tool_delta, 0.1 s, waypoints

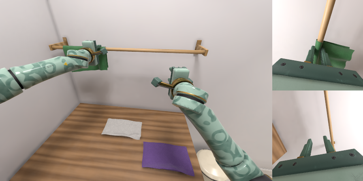R 153 201 457, 5 9 100, 0 -100 9, 38. L -204 137 662, 14 1 99, 0 100 -1, 21. Base. Head 6 32. Camera 667, 0 52 85, 100 0 0

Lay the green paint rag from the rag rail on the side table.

R500500500 L528500501500500500499 E499503
